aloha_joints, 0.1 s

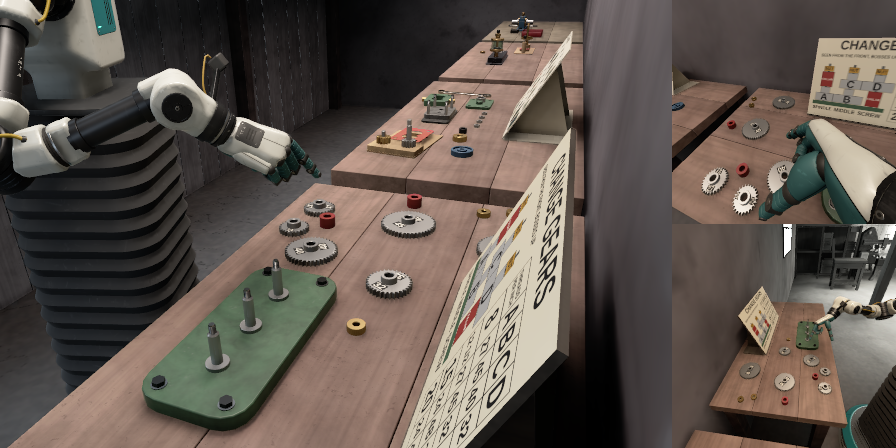R joints 2 44 116 51 -60 48, 491 -301 1031, 18 59 -79, 96 -29 0, 72, tips 15 -12 123, 16 105 124, 6 43 75, -10 40 66, -21 39 59. Torso joints 438. Base. Camera 659 -1182 1354, -8 90 -44, 100 8 -3
[0.040, 0.761, 2.026, 0.887, -1.041, 0.844, 0.75, 0.015, -0.012, 0.123, 0.016, 0.105, 0.124, 0.006, 0.043, 0.075, -0.010, 0.040, 0.066, -0.021, 0.039, 0.059, 0.438, 0.000, 0.000, 0.000]

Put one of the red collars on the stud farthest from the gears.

[0.047, 0.742, 2.024, 0.873, -1.055, 0.837, 0.72, 0.015, -0.007, 0.124, 0.015, 0.101, 0.124, 0.006, 0.043, 0.075, -0.010, 0.040, 0.066, -0.021, 0.039, 0.059, 0.438, 0.000, 0.000, 0.000]
